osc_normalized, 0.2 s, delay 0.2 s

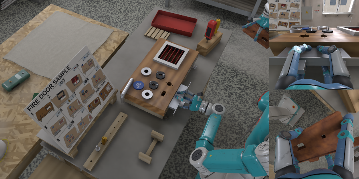R 332 -416 267, -1 1 -100, -1 -100 -1, 84, tips 0 -47 123, 90 0 114, 0 50 123, -88 0 115. L 510 74 87, 99 16 -3, 14 -70 71, 23, tips 0 18 123, 18 0 123, 0 -18 123, -18 0 123. Base. Camera 195 841 1229, 37 -47 -80, -79 -61 -1

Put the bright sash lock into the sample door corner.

[0.000, 0.000, 0.000, 0.000, 0.000, 0.000, -0.10, 0.000, 0.000, 0.000, 0.000, 0.000, 0.000, 0.000, 0.000, 0.000, 0.000, 0.000, 0.000, 0.000, 0.000, 0.000, 0.000, 0.000, 0.000, 0.09, 0.000, 0.042, 0.004, 0.043, 0.000, -0.002, 0.000, -0.073, -0.009, -0.073, 0.000, -0.003, 0.000, 0.000, 0.000]
